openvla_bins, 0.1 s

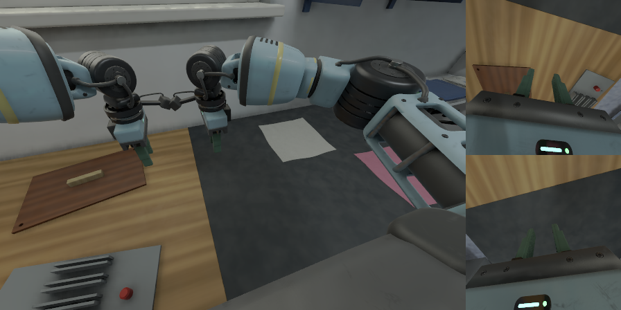R -51 -34 495, 0 71 71, -31 -67 67, 34. L -229 2 455, -1 71 70, 31 67 -67, 37. Base. Head -18 45. Camera 486, 0 -71 -71

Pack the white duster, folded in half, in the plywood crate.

128 128 128 128 128 128 80 128 128 128 128 128 128 86 129 115 128 128 128
